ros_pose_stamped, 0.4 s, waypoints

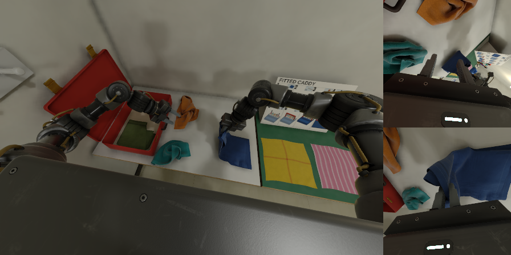R 505 -103 933, 0 24 -97, 0 -97 -24, 11. L 504 174 980, 22 -61 -76, 50 -60 62, 49. Base. Head 10 58. Camera 118 12 1546, 52 9 -85, 17 -98 0
right_pose: {position: {x: 0.5048, y: -0.1028, z: 0.9331}, orientation: {x: -0.993, y: 0.000, z: 0.000, w: 0.121}}
right_gripper: {position: 0.0109}
left_pose: {position: {x: 0.5042, y: 0.1737, z: 0.9800}, orientation: {x: 0.895, y: 0.285, z: 0.014, w: 0.344}}
left_gripper: {position: 0.0490}
base: {forward: 0.0000, left: 0.0000, turn_left: 0.000}
head: {pan: 0.175, tilt: 1.013}

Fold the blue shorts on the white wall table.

right_pose: {position: {x: 0.5043, y: -0.1488, z: 0.9595}, orientation: {x: -0.983, y: 0.000, z: 0.003, w: 0.183}}
right_gripper: {position: 0.0052}
left_pose: {position: {x: 0.5042, y: 0.1737, z: 0.9801}, orientation: {x: 0.895, y: 0.285, z: 0.015, w: 0.344}}
base: {forward: 0.0001, left: 0.0000, turn_left: 0.000}
